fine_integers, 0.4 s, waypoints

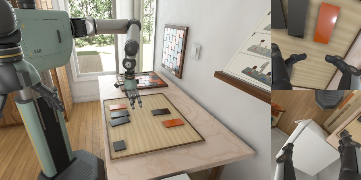R 469 -290 290, 0 0 -100, 0 100 0, 126, tips 0 -75 145, 23 74 147, 0 74 147, -23 74 147. L 419 260 55, 1 0 -100, -81 59 -1, 47, tips 0 33 129, 23 -101 131, 0 -31 131, -23 -102 129. Base. Camera 860 -426 520, -46 77 -44, 86 51 0
46929,-29046,28974,-16,-31397,11,12610,0,-7531,14509,2303,7364,14674,0,7364,14674,-2303,7364,14674,41918,25977,5486,-14238,27898,-57,4671,0,3304,12910,2303,-10092,13074,0,-3137,13078,-2303,-10237,12919,0,0,0

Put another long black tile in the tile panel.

46924,-29145,28967,-12,-31398,-7,12610,0,-7528,14510,2303,7360,14675,0,7360,14675,-2303,7360,14675,45091,10230,2802,-14914,27666,6,4657,0,3354,12891,2303,-10321,12850,0,-3149,13074,-2303,-10250,12907,-15,17,2
